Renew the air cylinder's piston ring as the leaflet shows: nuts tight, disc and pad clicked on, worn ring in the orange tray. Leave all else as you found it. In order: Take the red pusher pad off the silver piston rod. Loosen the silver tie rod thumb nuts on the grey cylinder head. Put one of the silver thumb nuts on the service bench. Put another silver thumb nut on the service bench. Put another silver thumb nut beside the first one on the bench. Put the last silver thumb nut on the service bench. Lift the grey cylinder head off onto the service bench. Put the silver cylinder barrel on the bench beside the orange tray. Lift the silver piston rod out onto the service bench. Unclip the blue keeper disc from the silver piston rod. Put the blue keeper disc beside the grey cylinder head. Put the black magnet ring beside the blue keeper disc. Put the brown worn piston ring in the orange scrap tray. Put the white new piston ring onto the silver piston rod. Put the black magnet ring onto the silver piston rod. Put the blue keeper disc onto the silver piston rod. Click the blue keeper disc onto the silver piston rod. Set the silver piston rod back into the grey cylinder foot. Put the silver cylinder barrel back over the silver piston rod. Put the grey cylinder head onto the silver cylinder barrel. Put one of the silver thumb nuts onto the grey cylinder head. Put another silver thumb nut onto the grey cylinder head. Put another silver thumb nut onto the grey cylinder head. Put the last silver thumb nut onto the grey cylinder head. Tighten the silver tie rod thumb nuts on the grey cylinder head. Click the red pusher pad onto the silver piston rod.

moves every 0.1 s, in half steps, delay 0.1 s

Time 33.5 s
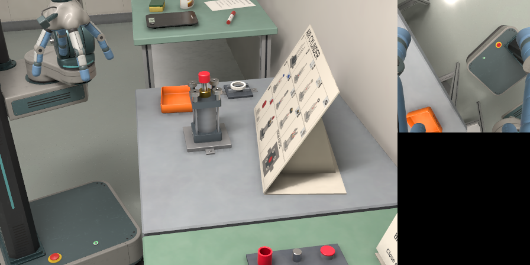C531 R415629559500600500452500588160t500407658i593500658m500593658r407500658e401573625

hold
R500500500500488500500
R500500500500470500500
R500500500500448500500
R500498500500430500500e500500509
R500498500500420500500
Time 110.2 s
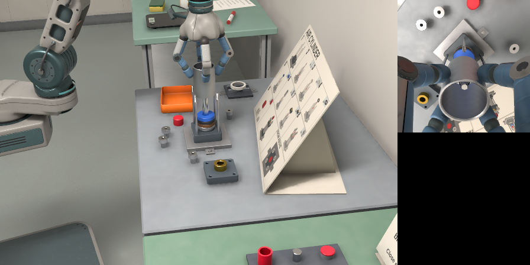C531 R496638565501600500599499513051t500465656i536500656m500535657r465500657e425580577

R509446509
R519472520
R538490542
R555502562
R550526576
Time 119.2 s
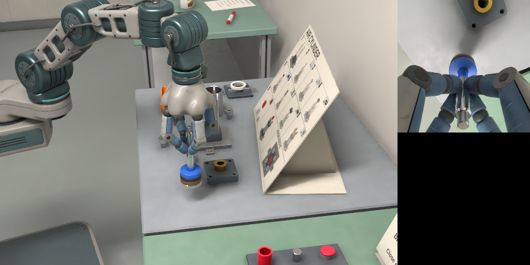C531 R487657497499600500542501409010t500484655i514500655m500513655r486500655e432598542

R501540502500508500500
R501532502
R498520501t500512494i473499482r525499484
R497510499t500506497i486499492m500488493r513499493
R499506498t500499500i501500500m500501500r499500500
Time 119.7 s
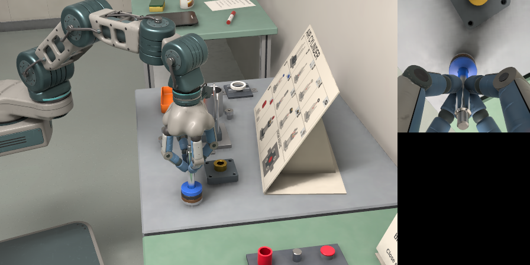C531 R487667496500600500534501406010t500484655i514500655m500512655r486500655e432598542

Rt500498500i502500500m500502500r498500500
Rt500496500i504500500m500504500r496500500
Rt500496500i504500500m500504500r496500500
hold
Rr498500500
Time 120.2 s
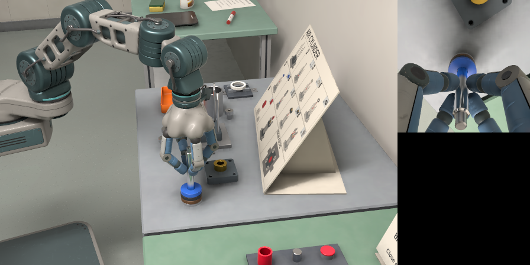C531 R487668496500600500535500406018t500479655i518500656m500516655r482500655e432598542

Rt500498501i505500501m500506501r495500501
Rt500497502i505500501m500507502r494500502
R501500502t500497502i505500501m500507502
Rt500497501r496500501
R499500503t500498501m500503501
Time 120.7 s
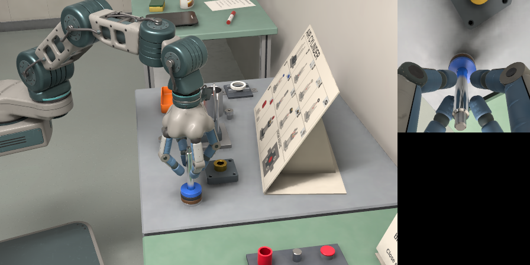C531 R487668496500600500535500406030t500475657i525500657m500524657r476500657e432598542

hold
R501500502i501500500
hold
Rt500496500i505500500m500504500r496500500
R500498500
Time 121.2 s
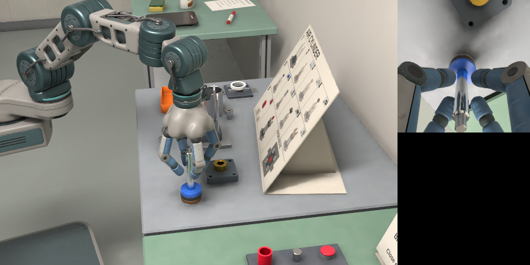C531 R487668497500600500535500406033t500473658i526500657m500526657r474500657e432598542

R500496500t500493500i507500500m500507500r493500500
R500494500
R499496498499500498500t500495500i505500500m500506500r494500500
R497498499498500496500
R498498501497500493500t500497500i503500500m500504500r496500500
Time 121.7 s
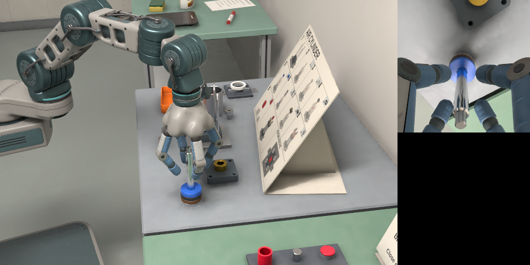C531 R487667496501600500534500406049t500465658i534500657m500534657r466500657e432598543

R496500502492500484500m500502500
R496502502489500477500t500497500i503500500m500503500r497500500
R493502503486500471500t500498500
R495502503486500467500t500497500i503500500m500503500r497500500
R495502504486500467500
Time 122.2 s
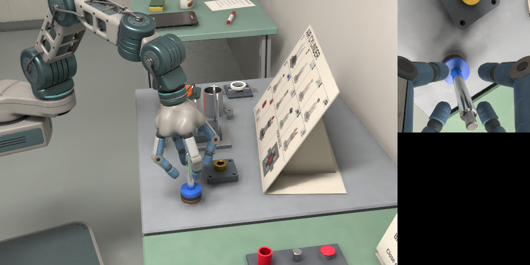C531 R487668497519598491533485407057t500462658i538500657m500538657r462500657e424589549

R493504503486500467500t500497500i503500500m500503500r497500500
R495504504484500468500
R495504503483500466500t500498500i503500500m500503500r497500500
R495506503485500465500
R495506503486500467500t500498500i503500500m500503500r497500500
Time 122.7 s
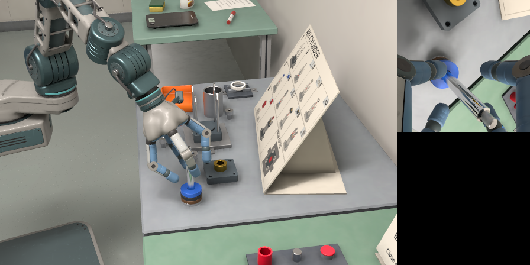C531 R486668497548585478525462411064t500458658i541500657m500542658r458500657e414580559

R494506501486500467500
R494504501484500468500t500497500i503500500m500503500r497500500
R494506501484500468500
R497506504485500465500t500497500i503500500m500503500r497500500
R496508502485500465500m500502500r498500500
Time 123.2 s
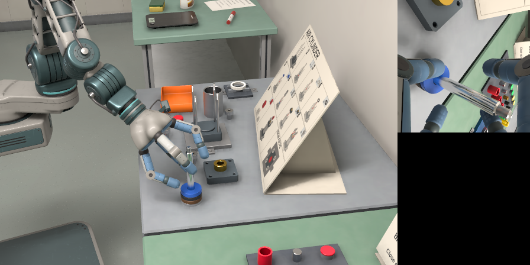C531 R486669498570563467511445417071t500455658i545500657m500545658r455500657e408579560

R496508500485498465500t500497500i503500500m500503500r497500500
R496508502486498467500
R498506501486500467500t500497500i503500500m500503500r497500500
R498506501483500466500
R497508499483500466500t500497500i503500500m500503500r497500500
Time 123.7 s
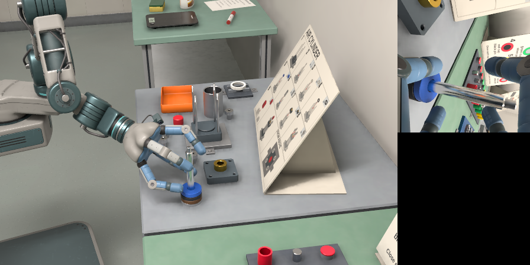C531 R485670498585535461493434426078t500451658i548500657m500548658r452500657e408586545

R496508497485500465500e495614425
R499506498486500467500i502500500m500502500r498500500
R501504502487498473500i502500500
R498504501490498480500
R499500507495498489500
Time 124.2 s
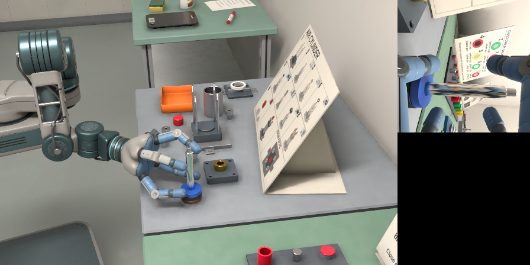C531 R485671497590507457474429434083t500449658i551500657m500551658r449500657e406610530

R500500504
hold
R500500500
Rt500501500i499500500m500499500r501500500
R504510500t500503500i496500500m500496500r504500500
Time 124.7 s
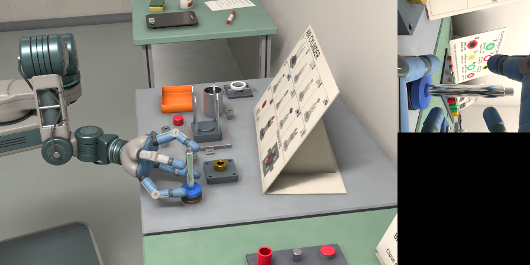C531 R485671498591503458472429435083t500449658i551500657m500551658r449500657e405615535

R510524497t500507499i490500499m500490499r510500499
R510528497t500503500i496500500m500496500r504500500
R505524496t500499500i501500500m500501500r499500500
R501516502
R502508504i503500500r496500500
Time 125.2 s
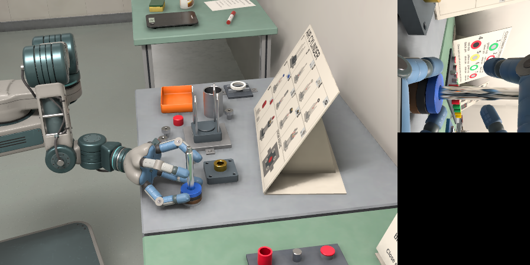C531 R486676497591503458472429435075t500452658i547500657m500546657r454500657e406620533

Rr497500500
R500500500t500501500i499500500m500499500
Rt500503500i497500500m500496500r503500500
Rt500507498i490500498m500489498r511500498
Rt500512497i482500496m500482496r519500496
R499500498t500512497i482500495m500482495r520500495
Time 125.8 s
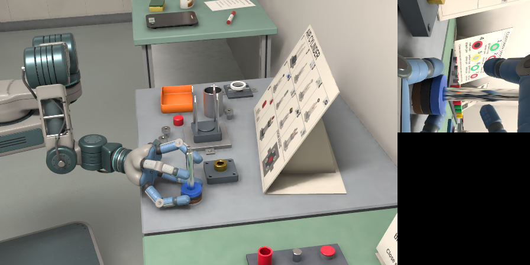C531 R486677498591504458473429435068t500455657i543500656m500542657r454500657e406621534

Rt500511498i486500497m500486496r518500496
Rt500514497i489500497m500489497r520500495
Ri493500499
Rr520500495
Rr521500494
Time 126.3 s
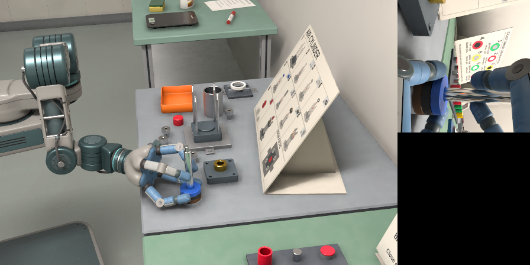C531 R486677497591504458473429435046t500459656i524500652m500524652r457500657e406621534

hold
hold
R500492500t500516496i495500498m500495498r526500492
R500488500t500527490i481500489m500481489r541500481
R500486500t500533486i473500483m500473483r549500474
R498486501496500502500i476500485m500475485
